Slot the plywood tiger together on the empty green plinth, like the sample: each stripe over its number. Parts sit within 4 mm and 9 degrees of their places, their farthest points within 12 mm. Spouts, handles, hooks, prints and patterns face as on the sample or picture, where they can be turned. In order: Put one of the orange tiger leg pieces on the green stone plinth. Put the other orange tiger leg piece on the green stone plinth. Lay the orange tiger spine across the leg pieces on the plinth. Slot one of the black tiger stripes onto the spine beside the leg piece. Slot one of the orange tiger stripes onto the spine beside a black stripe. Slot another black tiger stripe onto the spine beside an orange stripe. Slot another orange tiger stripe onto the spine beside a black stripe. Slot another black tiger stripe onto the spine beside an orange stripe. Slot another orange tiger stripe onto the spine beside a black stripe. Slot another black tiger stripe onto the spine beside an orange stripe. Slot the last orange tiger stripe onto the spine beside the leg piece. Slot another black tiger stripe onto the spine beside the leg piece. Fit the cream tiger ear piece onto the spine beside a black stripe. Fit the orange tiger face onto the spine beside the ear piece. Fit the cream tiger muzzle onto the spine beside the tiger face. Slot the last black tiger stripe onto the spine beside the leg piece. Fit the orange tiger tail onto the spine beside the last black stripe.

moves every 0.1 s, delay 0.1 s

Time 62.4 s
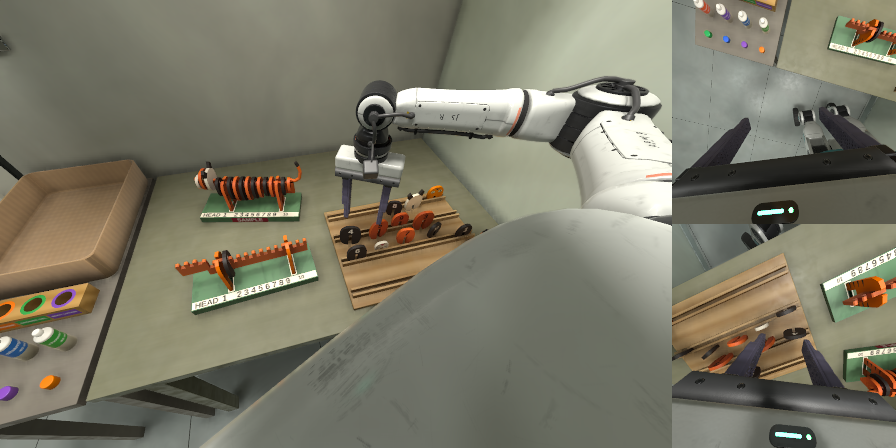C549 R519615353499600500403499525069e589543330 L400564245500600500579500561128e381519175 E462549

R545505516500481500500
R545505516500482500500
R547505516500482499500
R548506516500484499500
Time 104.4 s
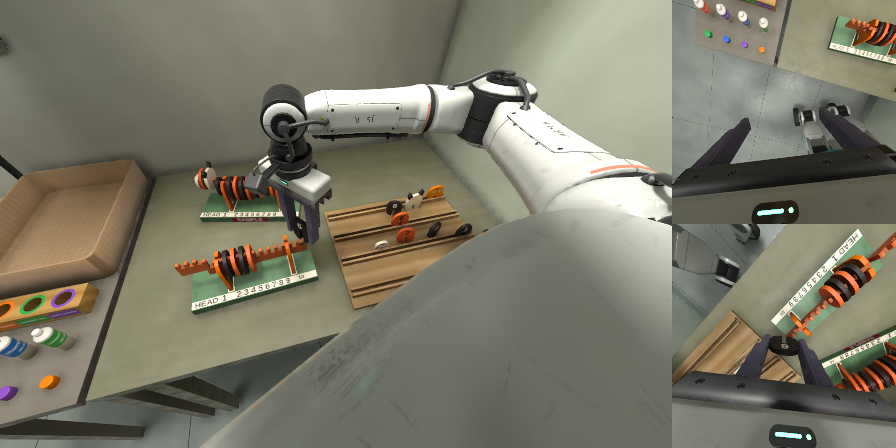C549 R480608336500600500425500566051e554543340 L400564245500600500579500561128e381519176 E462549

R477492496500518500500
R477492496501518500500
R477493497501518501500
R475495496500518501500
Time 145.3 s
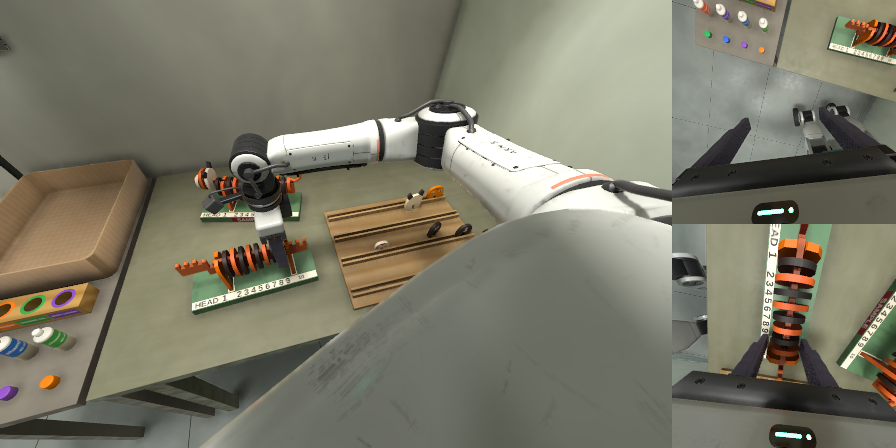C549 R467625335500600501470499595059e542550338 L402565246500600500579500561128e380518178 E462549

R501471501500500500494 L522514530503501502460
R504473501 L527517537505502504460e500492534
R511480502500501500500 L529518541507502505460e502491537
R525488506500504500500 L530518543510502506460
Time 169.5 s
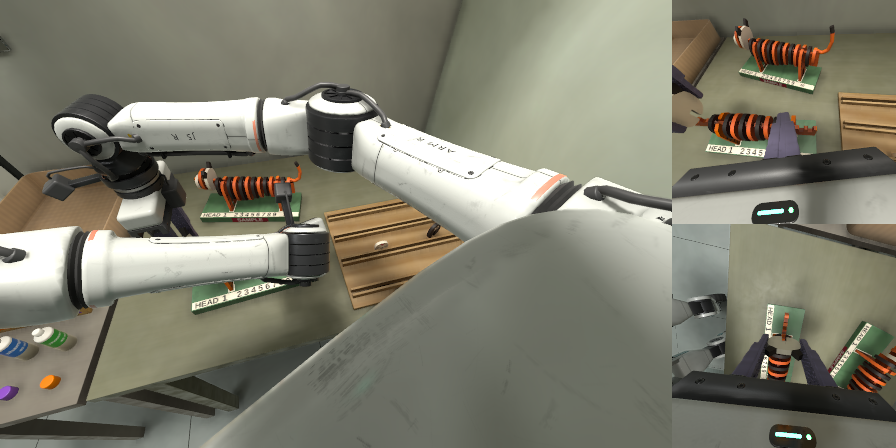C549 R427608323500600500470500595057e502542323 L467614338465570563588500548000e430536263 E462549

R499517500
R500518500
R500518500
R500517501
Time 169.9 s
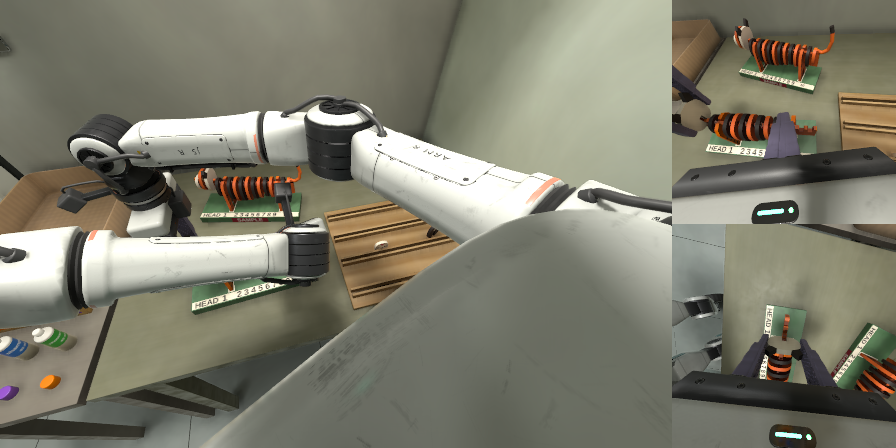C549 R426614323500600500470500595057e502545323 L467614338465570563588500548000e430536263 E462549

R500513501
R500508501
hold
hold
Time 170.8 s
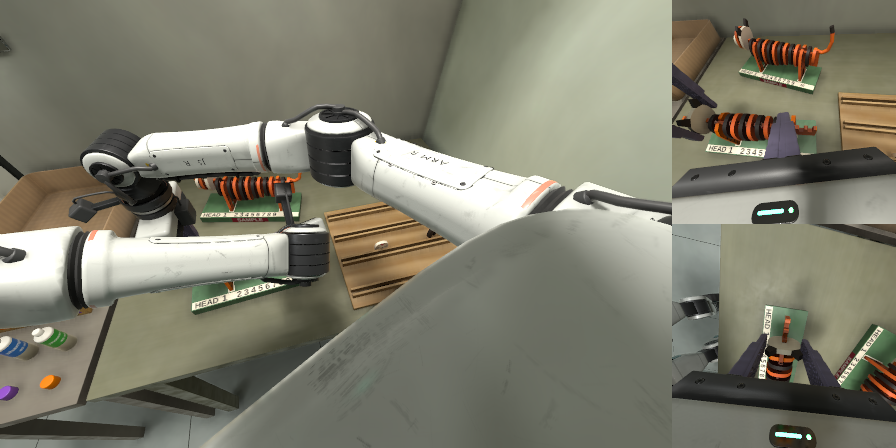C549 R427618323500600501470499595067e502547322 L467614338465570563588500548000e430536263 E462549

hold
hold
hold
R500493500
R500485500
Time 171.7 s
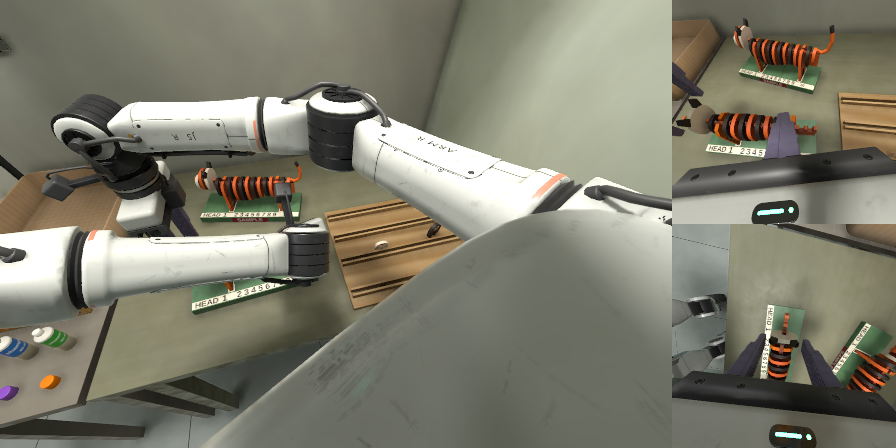C549 R427605323499600501470499595066e502541323 L467614338465570563588500548000e430536263 E462549

R521467512500503499500
R533477518500505500500
R542487522499508500500
R547495524499511499500
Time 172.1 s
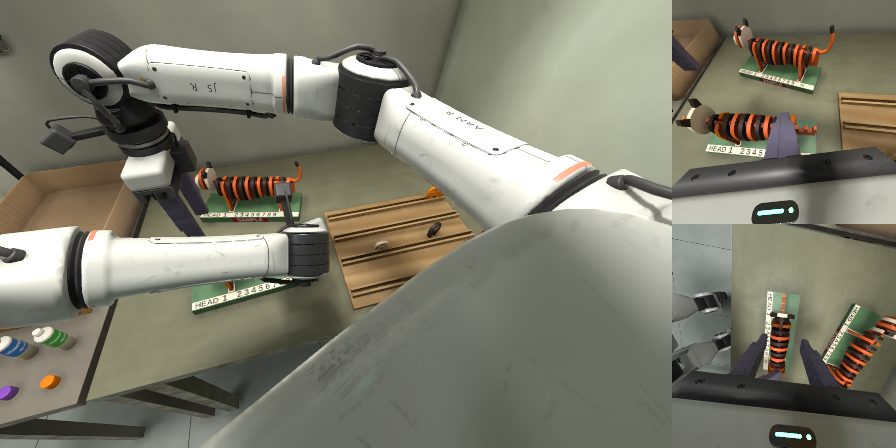C549 R441591330499600501478499597062e516534332 L467614338465570563588500548000e430536263 E462549

R547502525500514499500
R547506524500516499500
R547509524499517499500
R547510524499517499500
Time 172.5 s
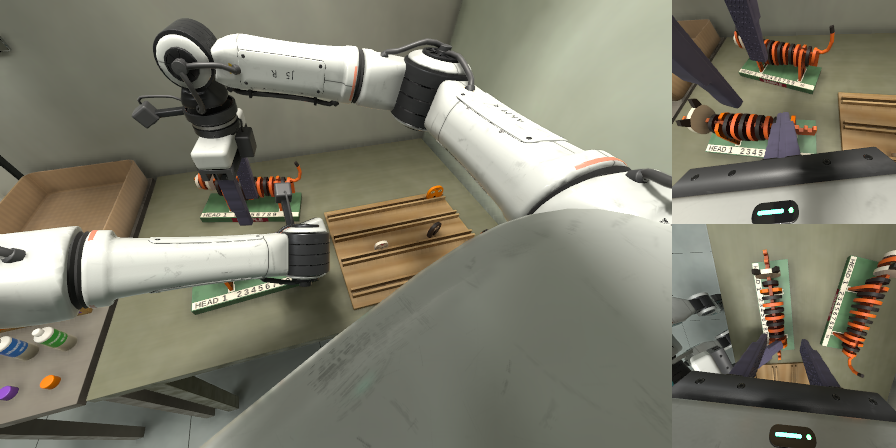C549 R462593341500600501501499600062e537536339 L467614338465570563588500548000e430536263 E462549

R547511524499517500500
R546512524500517500500
R546513525500517499500
R546513524499517499500
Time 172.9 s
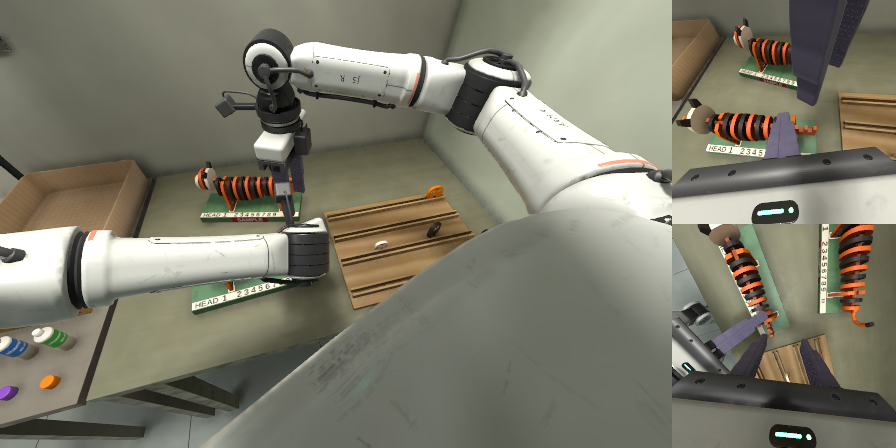C549 R483598351500600501528499596062e557539340 L467614338465570563588500548000e430536263 E462549

R546513524500517499500
R546512524500517500500
R546512524500517500500
R546513524500517499500
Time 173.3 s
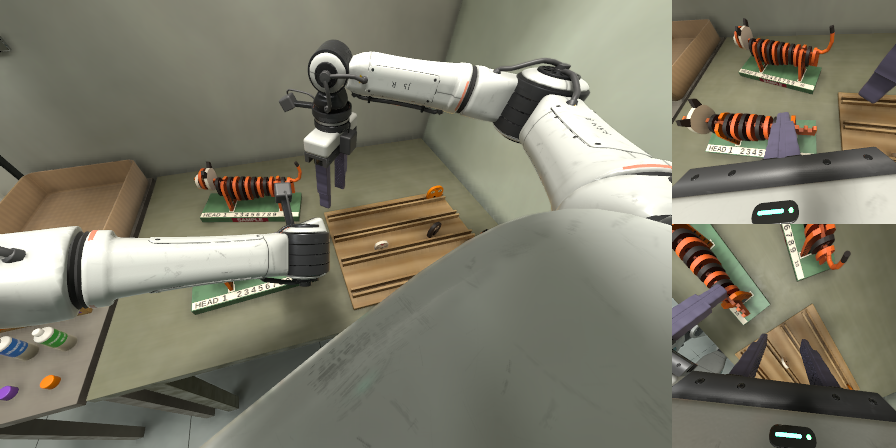C549 R504603362500600500552500585062e575541337 L467614338465570563588500548000e430536263 E462549

R546513524500517499500
R546512524500517500500
R546512524500517500500
R546513524500517500500
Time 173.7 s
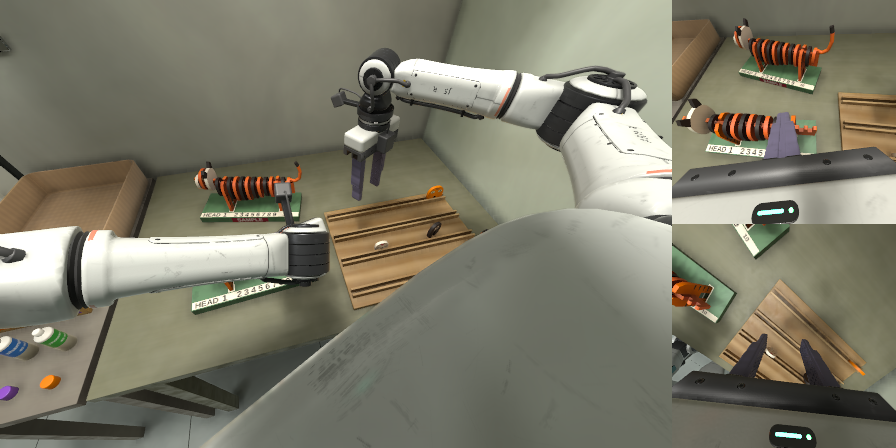C549 R525609372500600500573500569062e588541331 L467614338465570563588500548000e430536263 E462549

R545513524500517500500
R546513524500517499500
R546513524500517499500
R546513524500516500500
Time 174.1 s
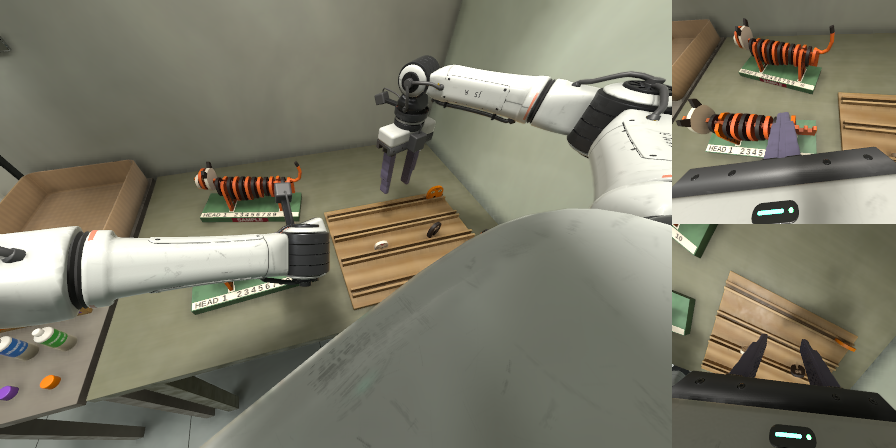C549 R543614381500600499587500550062e593541328 L467614338465570563588500548000e430536263 E462549

R546512525500515500500
R546512524501513500500e505498497
R545512524501510499500e501498499
R543513523501507499500
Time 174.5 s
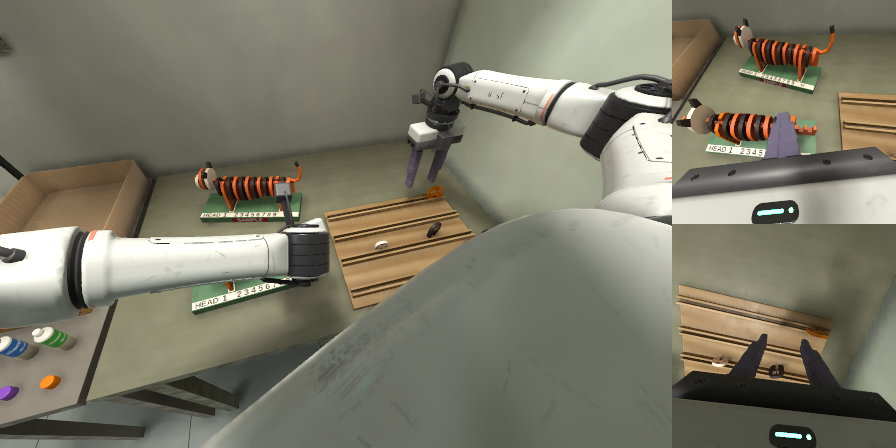C549 R564619391500600499595501530062e597541325 L467614338465570563588500548000e430536263 E462549

R534514519500504500500
R527514514
R516512509
R508510505501501499500
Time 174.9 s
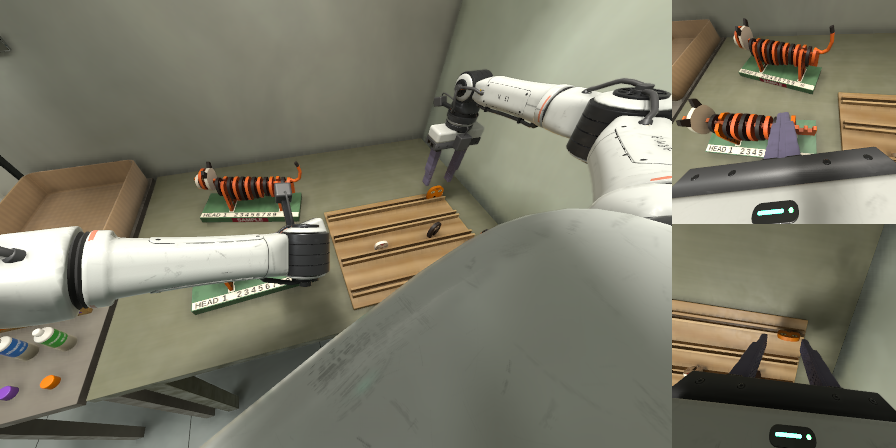C549 R579625399499600499597501525062e593543327 L467614338465570563588500548000e430536263 E462549

R503506502
hold
hold
R499501501
hold
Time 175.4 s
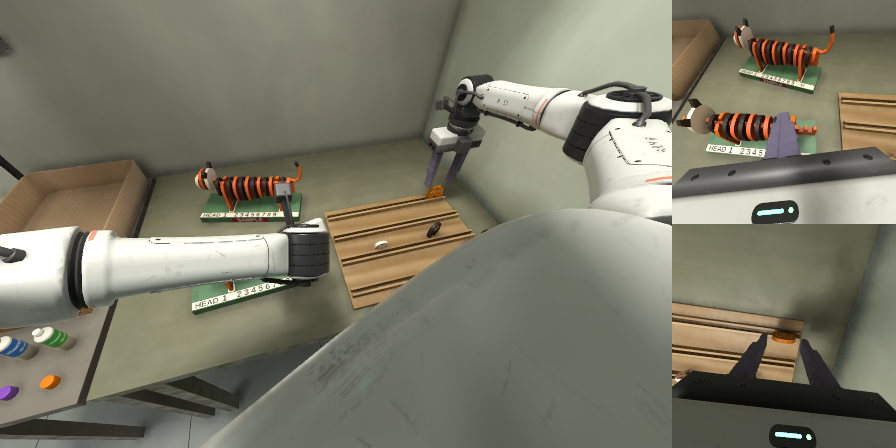C549 R579627400500600500597500524062e593544328 L467614338465570563588500548000e430536263 E462549

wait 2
R500505500
R500511501
R500518501
R499521500500499500500
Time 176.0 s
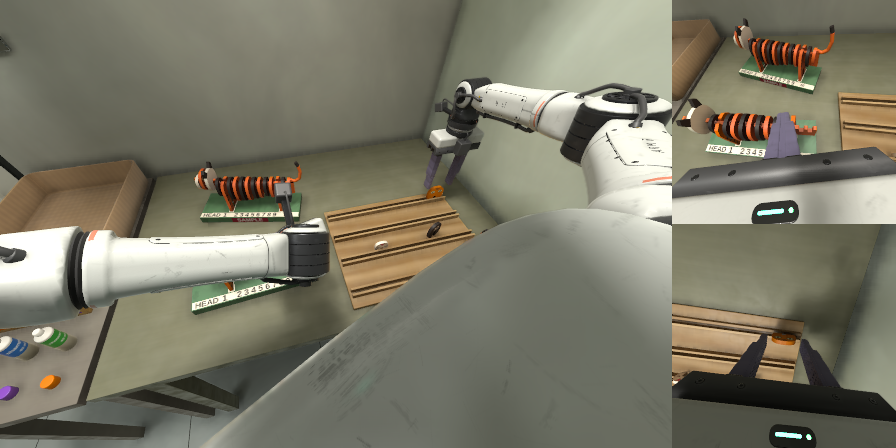C549 R579630400500600500597500524062e592546328 L467614338465570563588500548000e430536263 E462549

R499520500
R500517501
R501513501
R499509501
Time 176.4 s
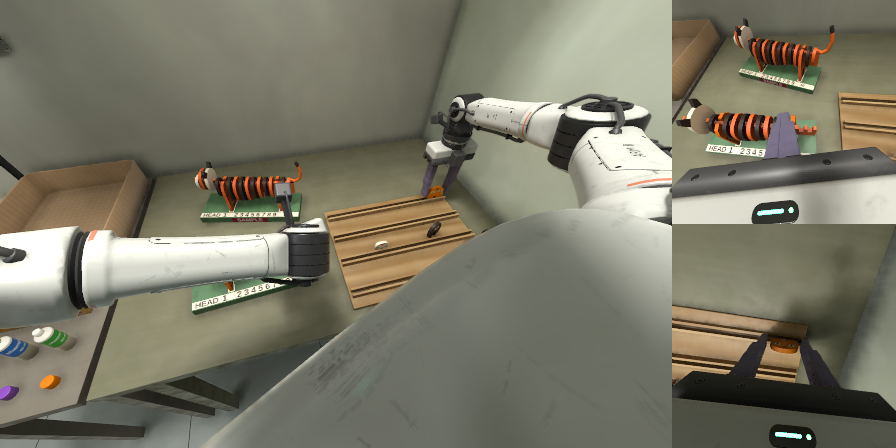C549 R579638400500600500597500525062e589549329 L467614338465570563588500548000e430536263 E462549

R500505500
R500502500
hold
R500500501500500500460
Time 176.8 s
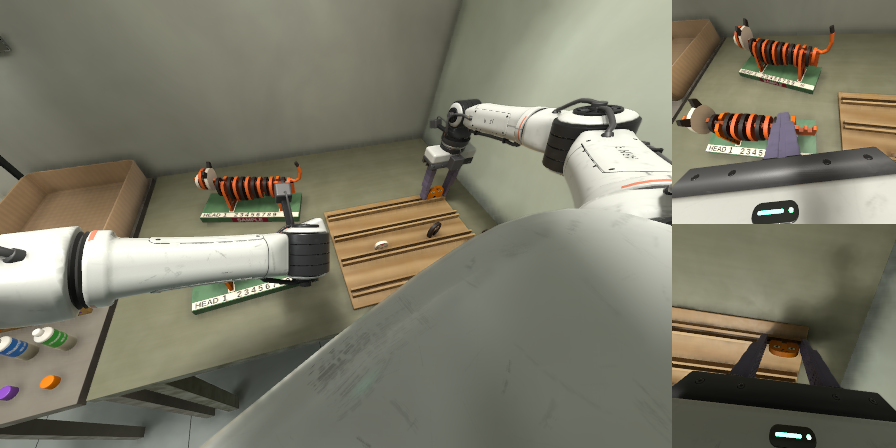C549 R579640400500600500597500525062e589549329 L467614338465570563588500548000e430536263 E462549

R500500501500500500460
R500500501500500500460
hold
R500501500500500500460
R499501500500500500490
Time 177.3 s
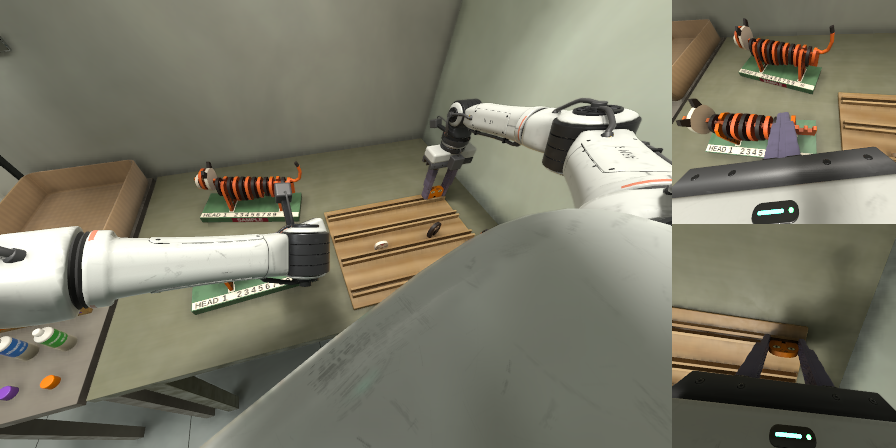C549 R579640400500600500597500525051e589549329 L467614338465570563588500548000e430536263 E462549

R500501500499500500490
R500501500499500500490
hold
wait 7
R500495499
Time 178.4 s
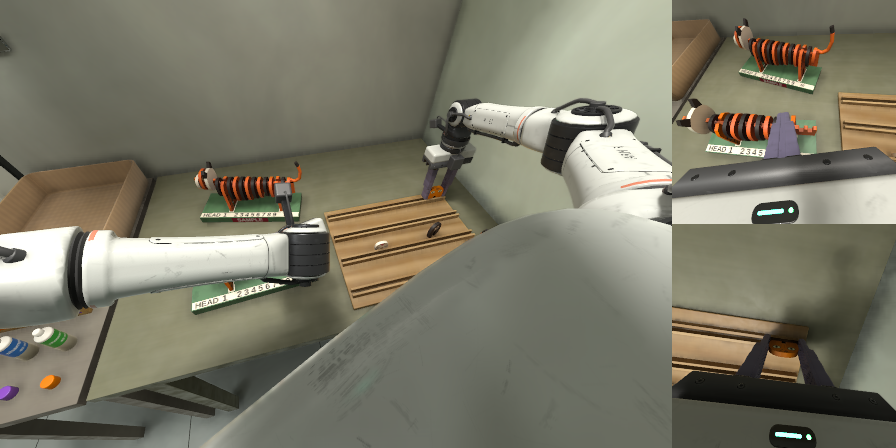C549 R579640400500600500597500525051e589549329 L467614338465570563588500548000e430536263 E462549

R500487499
R497479499500500500500
R491474497
R480472492500498500500
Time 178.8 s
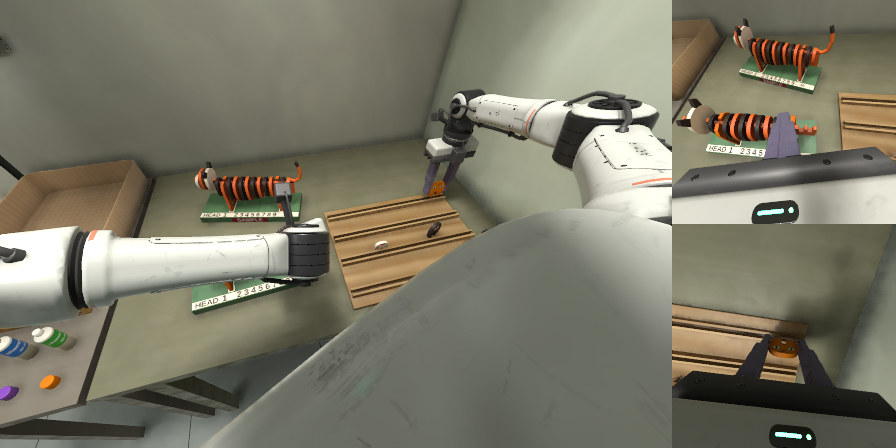C549 R578633399500600500597500525051e591547328 L467614338465570563588500548000e430536263 E462549

R467474487500496500500
R459479484499493500500
R455483483499491500500
R453487482499489500500
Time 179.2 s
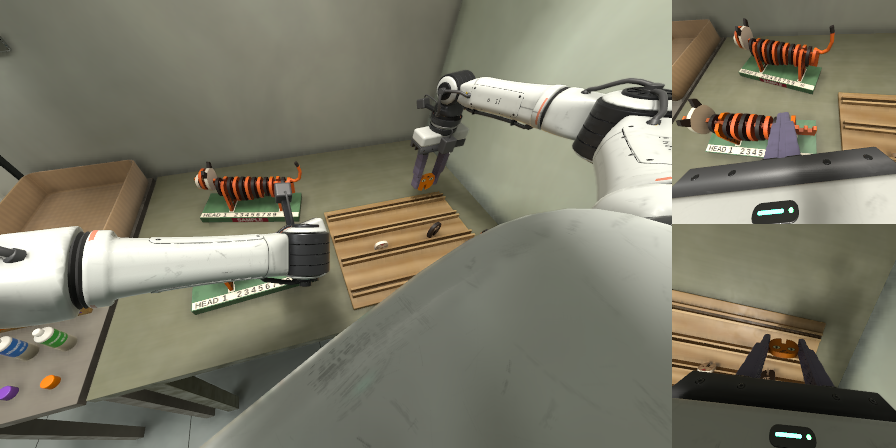C549 R561621392501600500594499534051e595542326 L467614338465570563588500548000e430536263 E462549

R453490481499486500500
R452491481499485501500
R452491481500484501500e488497508
R453491481500484500500
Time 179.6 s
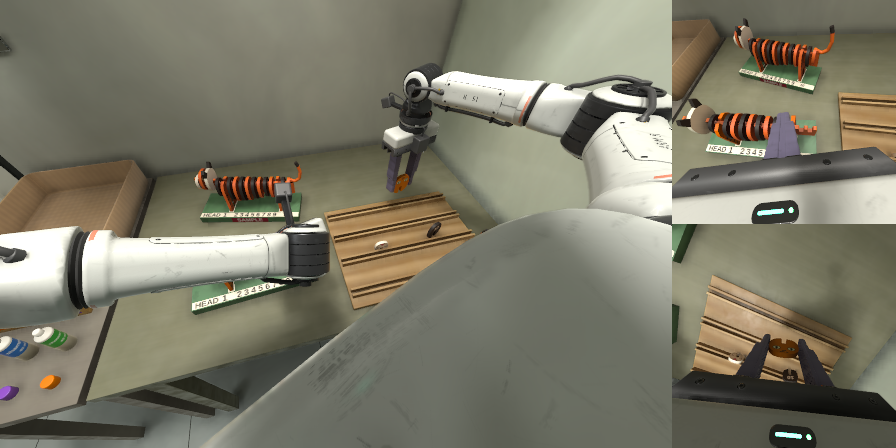C549 R540617383500600500584499555051e591542329 L467614338465570563588500548000e430536263 E462549

R453491481499484500500
R452491481499483500500
R452491481499483500500
R453491481500484500500
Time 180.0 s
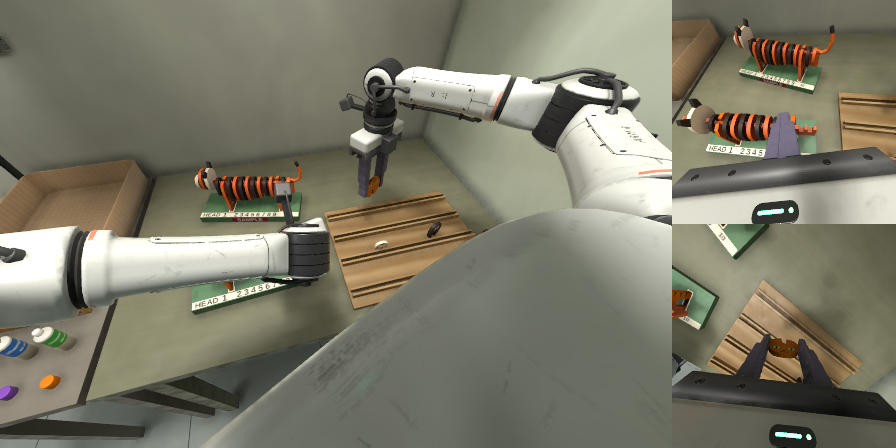C549 R518612375501600500567499574051e581542334 L467614338465570563588500548000e430536263 E462549

R453491481500484501500
R453491481499484501500
R453491480499484500500
R454491479500484500500
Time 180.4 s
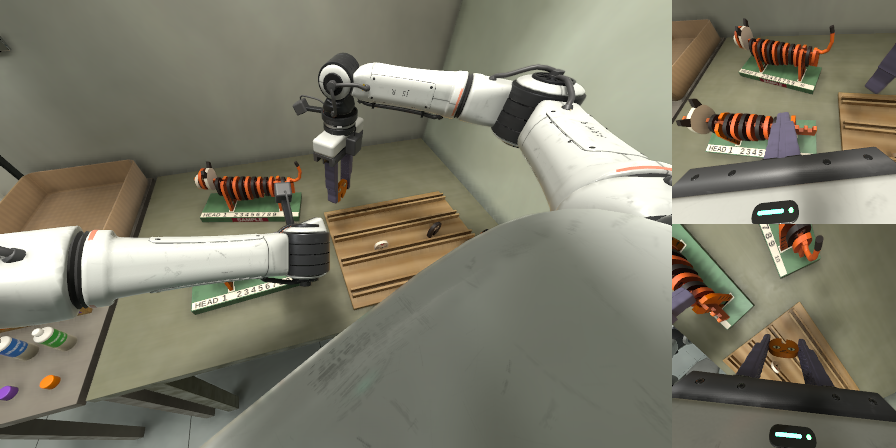C549 R497608366501600500546500589051e567542339 L467614338465570563588500548000e430536263 E462549

R454491479500484501500e463495506
R454491479500484501500
R454491479500484500500
R454491478500484500500
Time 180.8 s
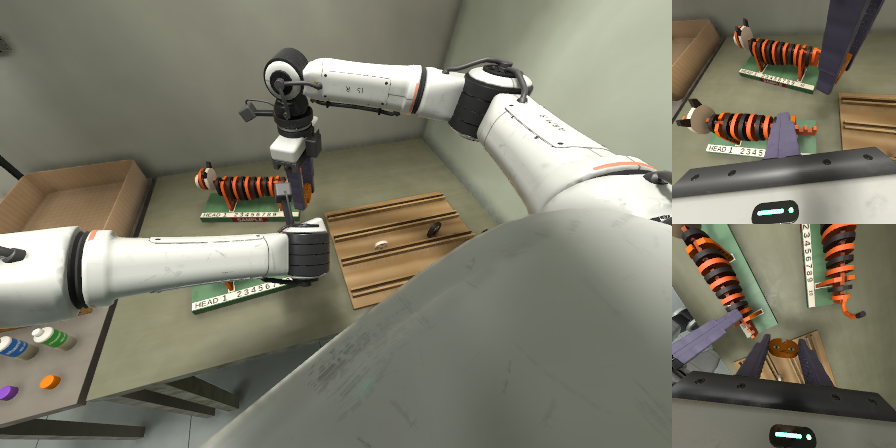C549 R477604356501600500523500597051e550540340 L467614338465570563588500548000e430536263 E462549

R454491477500484500500
R455491476500484501500
R456491475500484501500
R456491475500484500500
